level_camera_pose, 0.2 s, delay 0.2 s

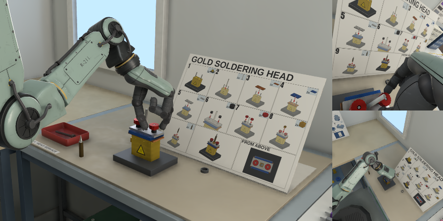R -18 379 1025, 0 100 0, 100 0 9, 15, tips 16 32 148, 21 80 150, 8 54 76, -14 52 68. Camera 1360, 1 32 95, 100 -4 0
R496595506500600500600500509015t500500500i500500500m500500500r500500500

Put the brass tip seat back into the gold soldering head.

R496583506500600500600500509019t503497500i499503500m499499513r501497511
